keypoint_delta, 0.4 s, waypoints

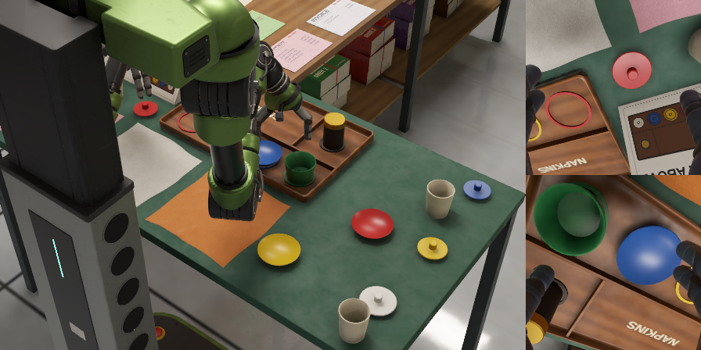R 42 1270 1541, 0 100 0, -100 0 5, 106, tips 0 -62 146, 12 61 147, -12 61 147. L -347 1244 1746, 1 100 0, -45 1 89, 121, tips 0 69 147, 12 -69 148, -12 -69 148. Base. Camera 2168, 0 67 74, 100 1 0

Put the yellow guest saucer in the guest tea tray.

R501500407506500484493500511t500497500i500504500m500504500 L464501529483498484513501519t500499498i500502499m500502499 B500500500
